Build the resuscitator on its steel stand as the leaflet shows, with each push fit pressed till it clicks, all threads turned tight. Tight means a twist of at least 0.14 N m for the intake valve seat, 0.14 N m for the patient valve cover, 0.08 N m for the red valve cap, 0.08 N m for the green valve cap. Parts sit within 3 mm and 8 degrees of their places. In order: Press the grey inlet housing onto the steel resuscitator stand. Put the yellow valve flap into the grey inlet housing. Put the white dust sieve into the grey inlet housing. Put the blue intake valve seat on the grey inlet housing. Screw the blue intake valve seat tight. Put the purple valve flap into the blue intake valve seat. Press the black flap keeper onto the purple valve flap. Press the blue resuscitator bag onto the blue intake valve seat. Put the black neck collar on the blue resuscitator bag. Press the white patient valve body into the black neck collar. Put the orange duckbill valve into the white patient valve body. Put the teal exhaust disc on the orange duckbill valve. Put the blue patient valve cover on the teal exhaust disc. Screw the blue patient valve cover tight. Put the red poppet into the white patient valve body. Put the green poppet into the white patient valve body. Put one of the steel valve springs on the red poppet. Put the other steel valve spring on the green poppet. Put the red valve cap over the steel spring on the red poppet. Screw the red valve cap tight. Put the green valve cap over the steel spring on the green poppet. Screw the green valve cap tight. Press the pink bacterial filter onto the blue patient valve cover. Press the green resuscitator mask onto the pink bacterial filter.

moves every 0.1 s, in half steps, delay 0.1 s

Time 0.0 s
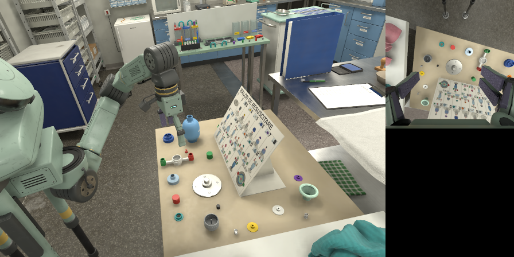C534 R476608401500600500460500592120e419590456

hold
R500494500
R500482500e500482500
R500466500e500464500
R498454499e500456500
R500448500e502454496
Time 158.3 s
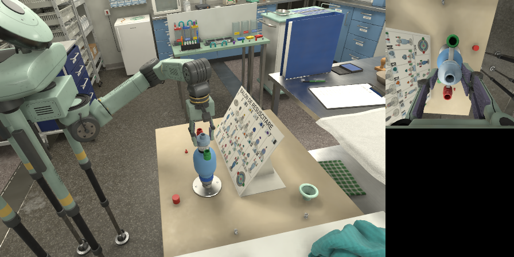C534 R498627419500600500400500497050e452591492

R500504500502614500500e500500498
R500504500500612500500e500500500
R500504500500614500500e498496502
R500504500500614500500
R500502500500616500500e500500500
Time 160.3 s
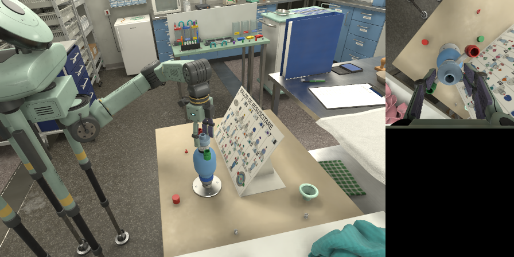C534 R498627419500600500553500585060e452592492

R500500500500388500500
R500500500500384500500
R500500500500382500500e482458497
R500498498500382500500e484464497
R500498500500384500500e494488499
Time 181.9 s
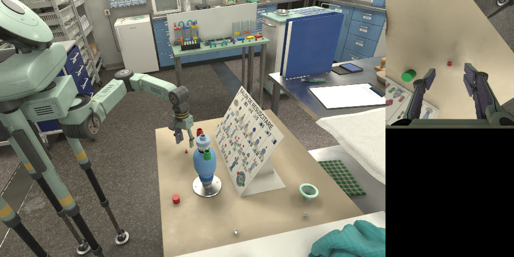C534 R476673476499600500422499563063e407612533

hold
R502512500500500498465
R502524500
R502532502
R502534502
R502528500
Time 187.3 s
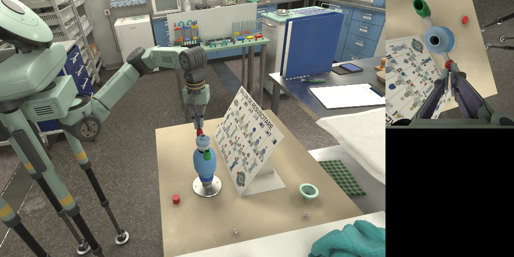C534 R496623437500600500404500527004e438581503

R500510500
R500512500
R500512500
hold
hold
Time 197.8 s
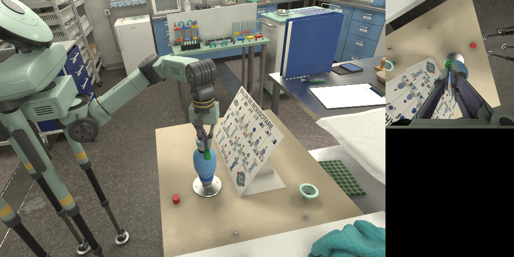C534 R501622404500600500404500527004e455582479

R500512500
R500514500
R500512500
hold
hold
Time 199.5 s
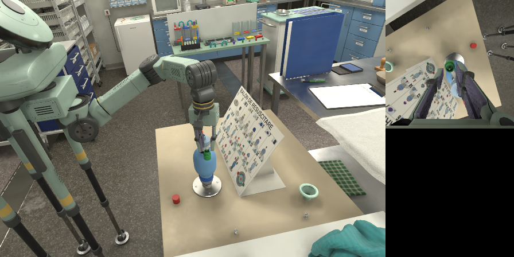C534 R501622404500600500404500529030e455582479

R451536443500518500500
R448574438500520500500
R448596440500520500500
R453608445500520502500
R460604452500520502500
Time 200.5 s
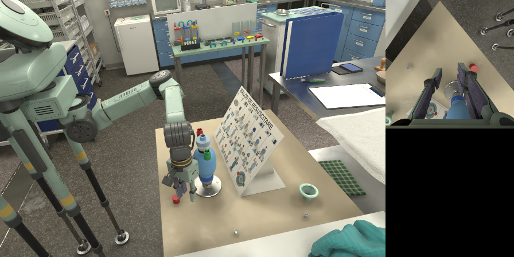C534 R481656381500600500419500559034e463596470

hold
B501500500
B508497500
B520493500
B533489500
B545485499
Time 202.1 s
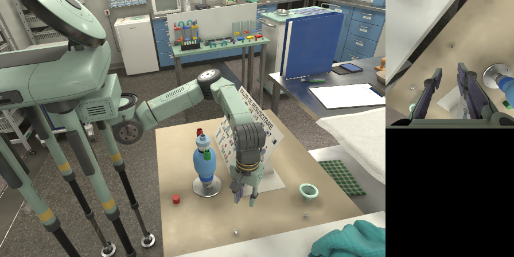C534 R528656373500600500419500559034e510596461

hold
hold
hold
R492520490500506500500
R481546478500512500500
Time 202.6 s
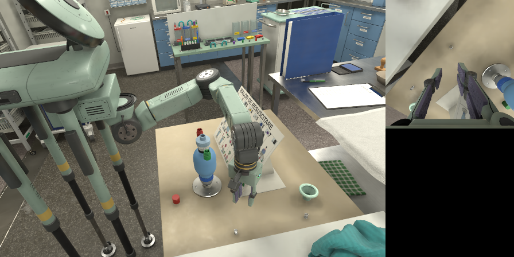C534 R527655373500600500419500559034e509596461

R471566467500514500500
R468574462500514500500
R473564469500516500500
R481542478500514500500
R490520490498508500500
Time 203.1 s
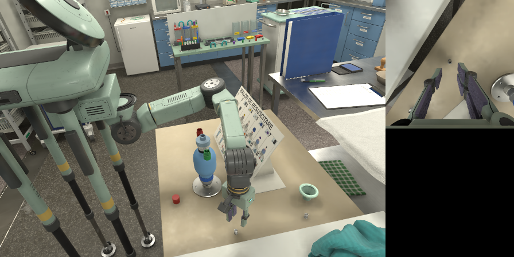C534 R520672365500600501428500569034e513603454

hold
R500500500
hold
hold
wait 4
R500512500
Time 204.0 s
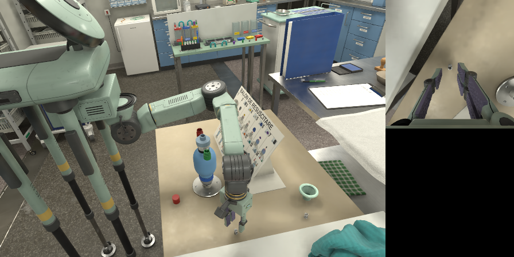C534 R519674364500600500430500572034e513605454

R502526502
R502534502
R502534502
R500528500
R500520500
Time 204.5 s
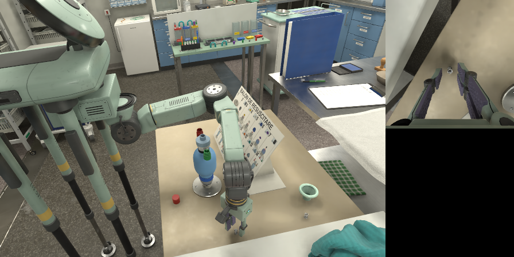C534 R519682364500600500430500572034e514608454

hold
hold
R500500500
hold
R500500500500500500474
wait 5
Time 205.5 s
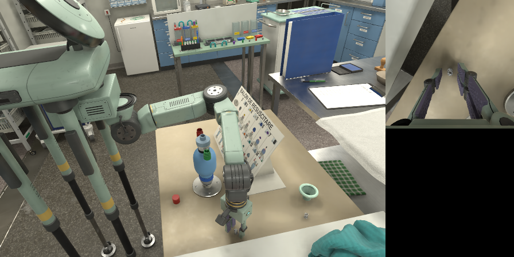C534 R519683364500600500430500572034e514609453

hold
hold
hold
hold
hold
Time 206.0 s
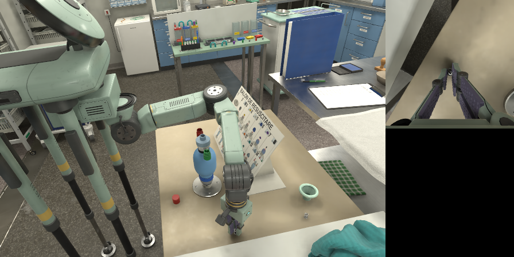C534 R519683364500600500430500572009e514609453

hold
R501478504500496500500
R502452513500490500500
R503428531500488500500
R505414552500486500500
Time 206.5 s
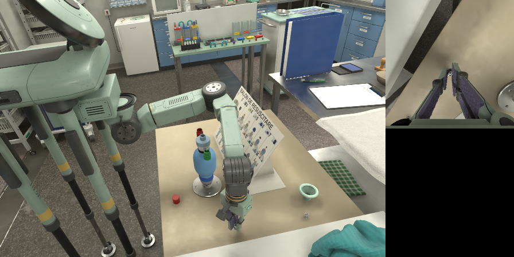C534 R520677366500600500427500569009e513606455

R509406566500484500500
R508406572502486502500
R507406576502486502500
R507408578502486500500
R504406582502486500500
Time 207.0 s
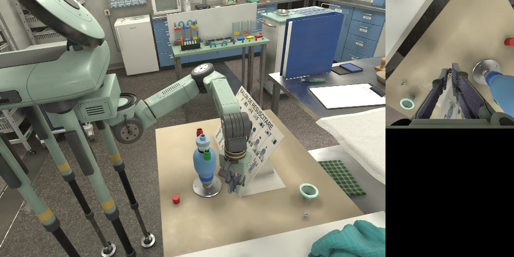C534 R522651385500600500418500558009e505594472

R498408583500486500500
R487414585500484502500
R476418591502484502500
R460428588502486500500
R446436588502486500500
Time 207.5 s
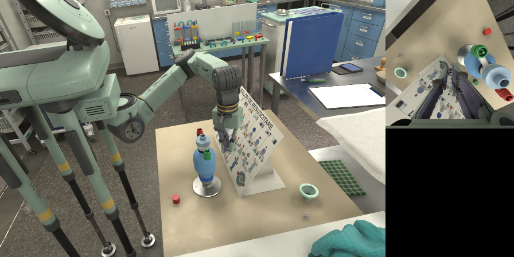C534 R518627408501600500411501546009e490584490

R434448588502486502500
R426460585502486502500
R428474577502484502500
R438490566502486502500
R460512544502488502500
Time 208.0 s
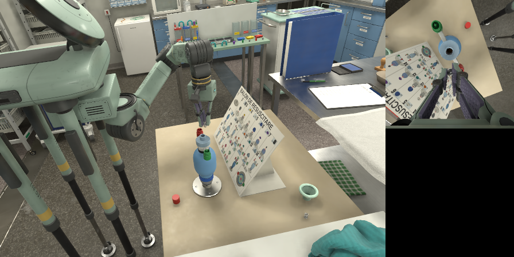C534 R500615431501600500406501533009e468582509

R482528521500490502500
R495524507
hold
hold
hold
R500502498
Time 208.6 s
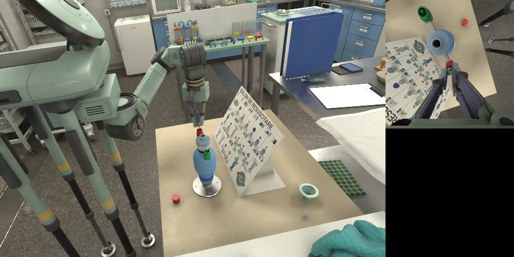C534 R496619435500600500404500528009e461586514

R500506498
R500510500
R500510500
R500512500
R500516500
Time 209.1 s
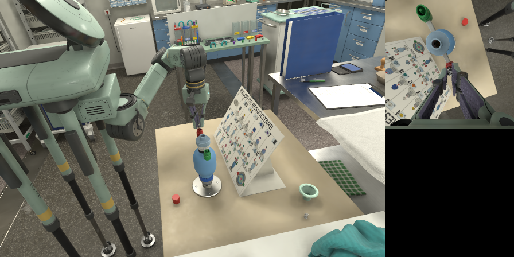C534 R496622435500600500404500528009e462587515

R500516500
R500514500
R500508500
hold
hold
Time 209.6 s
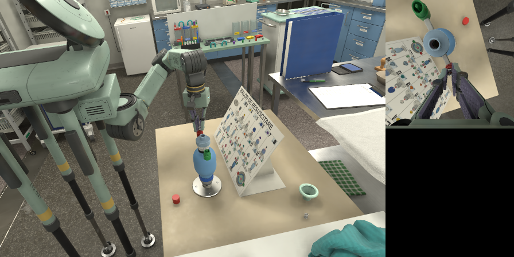C534 R496625435500600500404500528009e462588515

R500500500500500500517
hold
hold
hold
hold
hold
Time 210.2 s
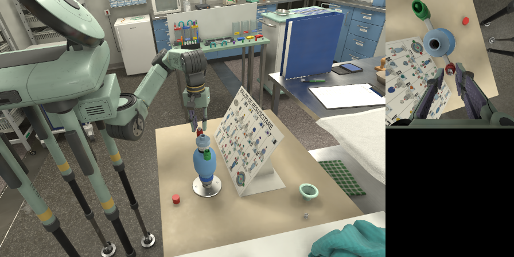C534 R496625435500600500404500528026e462588515

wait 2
R503478496500496500508
R514458490500490500500
R544462469500484500500
R576478448500478500500
R597496434500476500500
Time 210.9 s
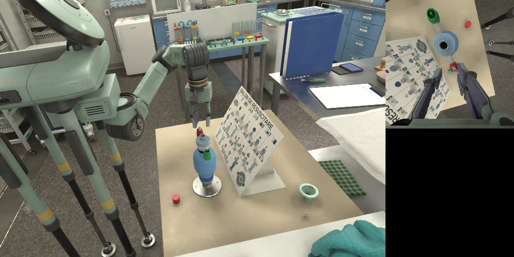C534 R500618432500600500402500521034e465583511

R603508431500476500500e586486428
R606514427500476498500e595508423
R608516428500474498500e583506419
R606518427500474498500
R606516427499476496500
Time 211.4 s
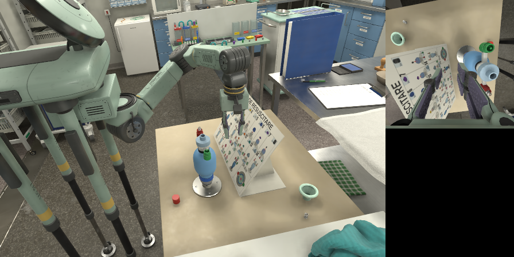C534 R531620411498600501400498495034e491579485

R606516429499476496500
R606518427500476498500
R606518427500476498500
R606518427499476496500
R601518432499476496500
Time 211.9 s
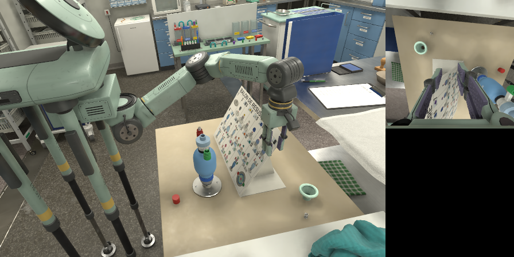C534 R557624393498600501403498475034e503581462

R597516436501478496500
R583514443501478496500
R565512455500478498500
R539508474500484498500
hold
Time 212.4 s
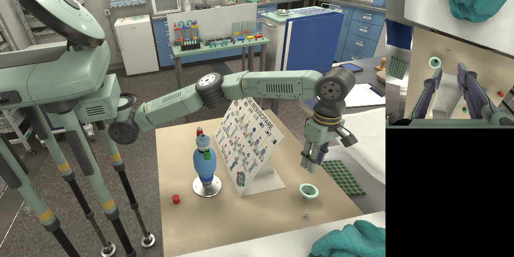C534 R580627377498600500411499454034e510589427

hold
hold
hold
R500504498
R501512492500502498500
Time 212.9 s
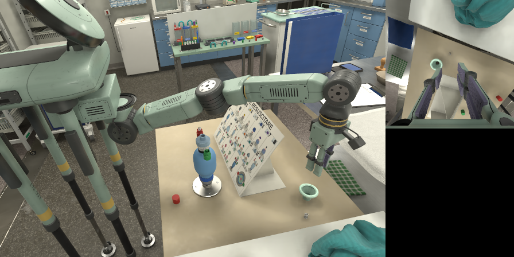C534 R582628376499600500412500452034e509590424

R505528485501504496500e501500504
R504546478501504496500e499498504
R504560476498506498500e500500502
R502574478498506498500e502500502
R501588484500504500500e499504504
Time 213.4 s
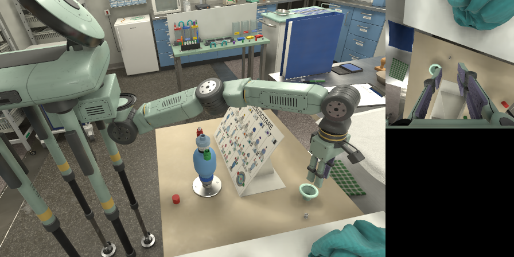C534 R583638371502600501411502455034e510590424

R499594496e501504504
R499596506498500502500e501500506
R497590516498496502500e501498508
R498580522500494502500e501500506
R500568524500494502500e499500506
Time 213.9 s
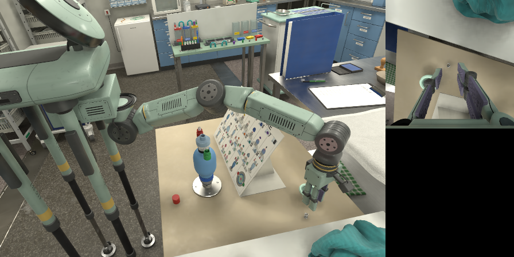C534 R582663371501600500410501455034e510591425

R498548522500494502500e499498506
R500526514500496500500e499498504
R501508506
hold
hold
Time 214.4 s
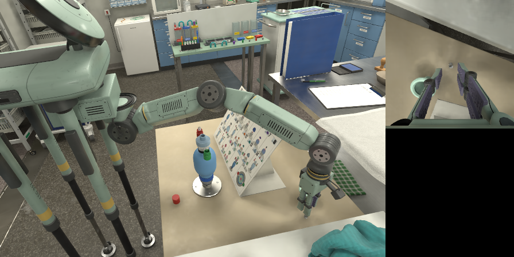C534 R582674376500600500413500452034e510591426

hold
R498514498
R498526498e508522510
R499536496e510530512
R500534498e510530512
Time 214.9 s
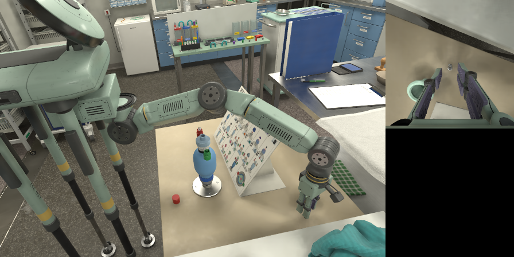C534 R582678375500600500412500452034e511593426

R500528498e507524509
R500520500e505518507
R500510500
hold
hold
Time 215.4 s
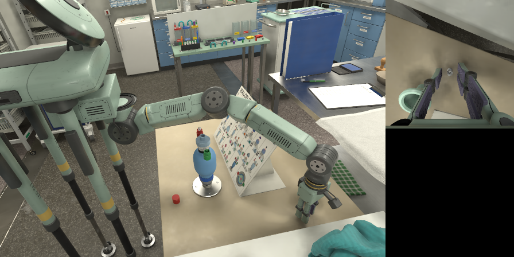C534 R582684375500600500412500452034e513599428

R500500500500500500474
hold
hold
hold
hold
hold
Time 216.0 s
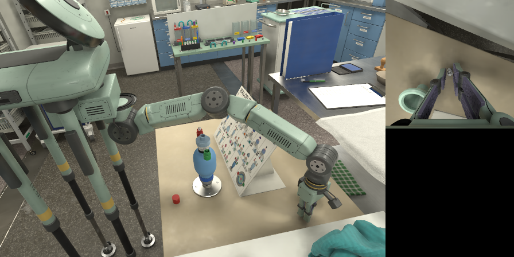C534 R582684375500600500412500452011e513599428

hold
hold
R494476501500508500500e500490514
R485452503500516500500e497478530
R468432511500522500500e493464552
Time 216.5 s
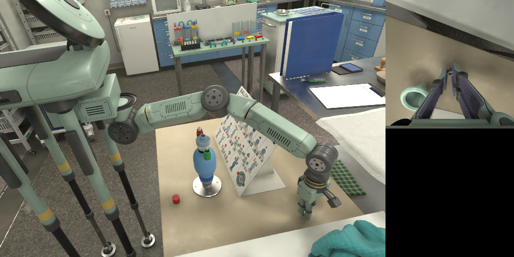C534 R581680375500600500411500455009e513598429

R447424515500524502500e491466574
R434414519500526502500e486464583
R425412521500526500500e483470584
R417412522500526500500e485488585
R417416522500526502500e490510578
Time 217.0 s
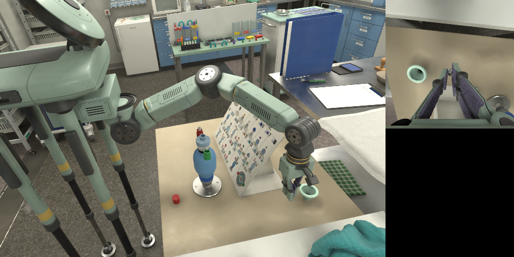C534 R562656380501600500402501480009e509588453

R417414524500526502500e486504567
R421418523502526502500e479482549
R434434517502526502500e478474533
R451454512501524504500
R474476508501516504500
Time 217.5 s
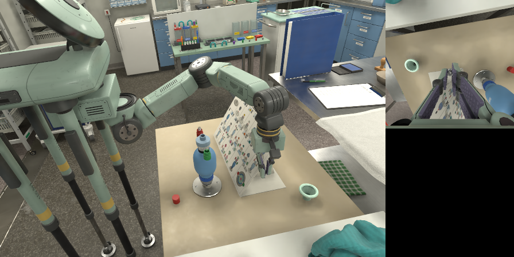C534 R543636386501600500400501504009e503584467

hold
R498500500500500502500
hold
B499501500
B491505500
B479513500
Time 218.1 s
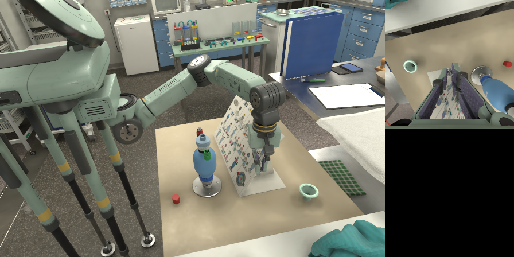C534 R542635386500600500400500506009e502584468

B467522500
B460527500
B459527500
B465523500
B477515500
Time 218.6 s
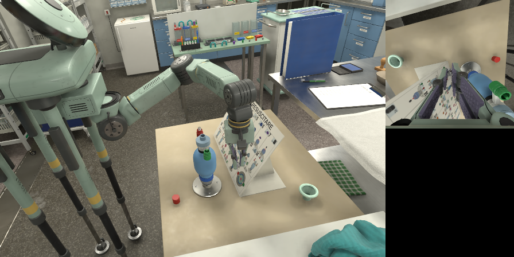C534 R523635395500600500400500506009e484584476

hold
hold
hold
hold
hold
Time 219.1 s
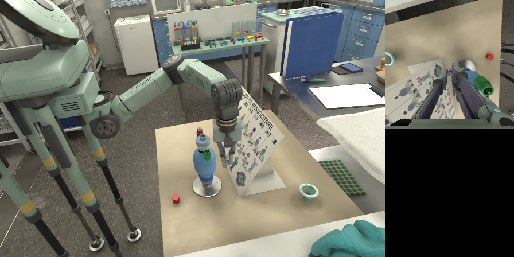C534 R517635397500600500400500506009e478584478

hold
R500496500
R496476501500506500500
R489454504500514500500
R470434509500516500500
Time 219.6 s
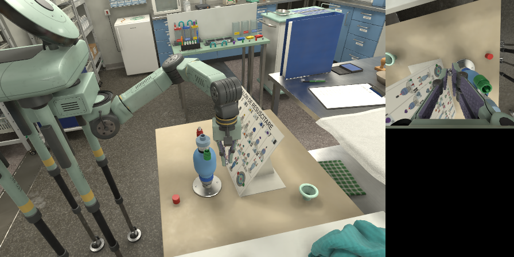C534 R517633397500600500400500508009e478583478

R451424514500516500500e489492516
R437434522500516500500e490500525
R435456523500514502500
R455492514502512502500
R479522504502510500500
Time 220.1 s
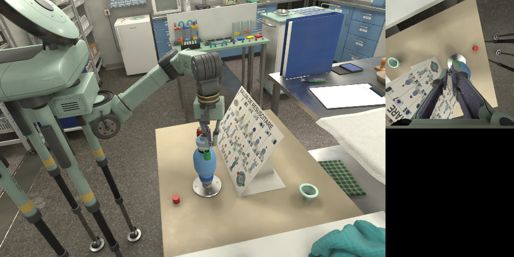C534 R504616402500600499403501523009e474580484

R496526501
hold
R500500500500500502500
hold
R500502500
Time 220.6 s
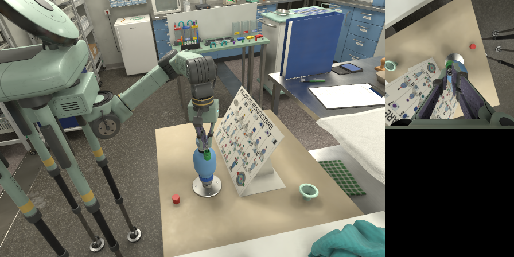C534 R501619403500600500404500527009e474581486

R498504500
R500506500
R500508500
R500510500
R500512500
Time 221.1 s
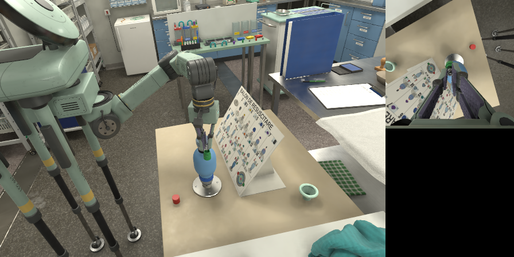C534 R501621402500600500404500527009e474582486

R500510500
R500510500
R500510500
R500510500
R500510500
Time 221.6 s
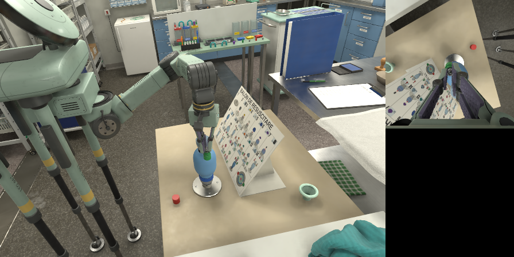C534 R501624402500600500404500527009e474583486

hold
hold
hold
hold
hold
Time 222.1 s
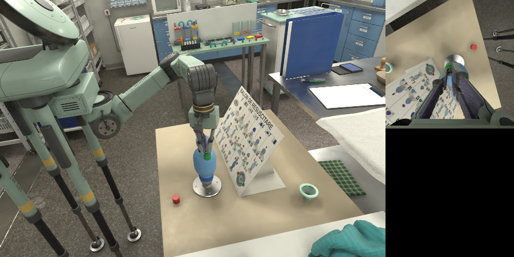C534 R501625402500600500404500527009e474584487

R502502500
hold
hold
hold
R500500500500500500517
hold
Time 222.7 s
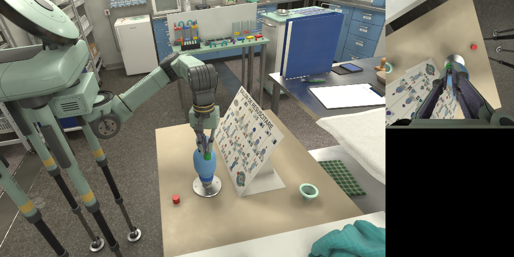C534 R501625402500600500404500527009e475584486

hold
hold
hold
hold
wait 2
R498476498500494500526
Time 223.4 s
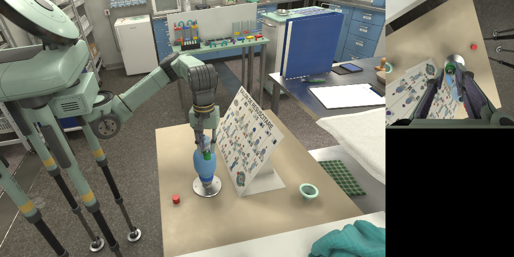C534 R501625402500600500404500527026e475584487

R493460493500486500500
R469486466500472500500
R445532444500462500500e516502468
R435568442500458500500e525526472
R435590456500458500500e523532482
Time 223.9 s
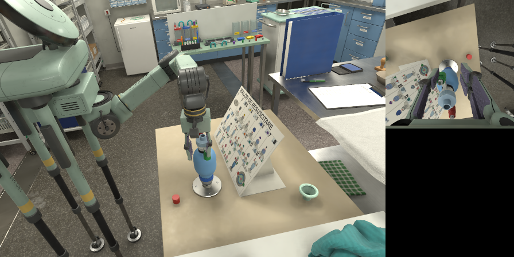C534 R491628393500600500400500500052e476583481

R434604480500456500500e525552498
R436608505500456500500e515550517
R443608525498456500500e500536533
R447606537498456500500
R452594540500458502500
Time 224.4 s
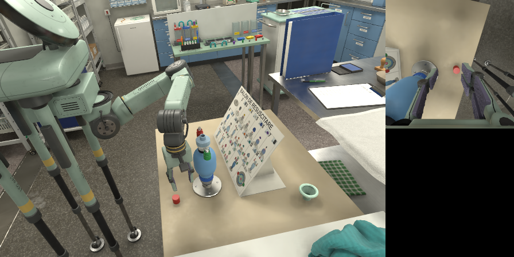C534 R476654394501600500407501463052e479591483

R459582537500458502500
R470562529500456502500
R480542521500460500500
R490520510500476500500
hold
